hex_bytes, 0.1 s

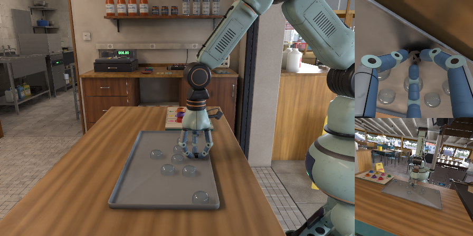R 56 368 808, 0 100 0, -1 0 -100, 21, tips 0 -19 147, 16 10 146, -16 9 146. Base. Camera 389, 0 30 96, 100 1 0

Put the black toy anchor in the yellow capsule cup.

8047E776680080081DDBE800800800800800800800800800800800800
